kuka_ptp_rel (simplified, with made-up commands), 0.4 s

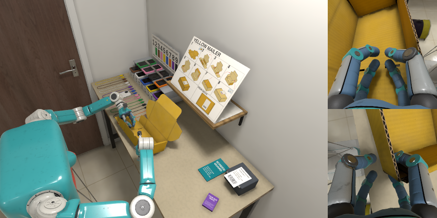R joints 73 38 -56 95 -93 74 -60, 487 -31 923, 6 47 -88, 61 -71 -34, 32, tips 0 -22 123, 22 0 123, 0 24 124, -22 0 123. L joints 37 40 -10 91 -80 81 -99, 511 193 933, 10 -88 -47, -66 -41 63, 17, tips 0 15 123, 15 0 123, 0 -15 124, -15 0 123. Torso joints 388. Base. Camera 242 -761 1900, 35 67 -65, 89 -46 0

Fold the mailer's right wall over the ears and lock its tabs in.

R: PTP_REL {A1 -4.35, A2 -1.91, A3 -2.76, A4 -2.23, A5 -3.62, A6 -4.71, A7 -2.57}
R: GRIP(16.3)
R: SET_middle({middle_x 0.0, middle_y -1.3, middle_z -0.3})
L: PTP_REL {A1 6.34, A2 -2.35, A3 -2.55, A4 -17.27, A5 -0.67, A6 2.02, A7 -11.11}
L: GRIP(16.4)
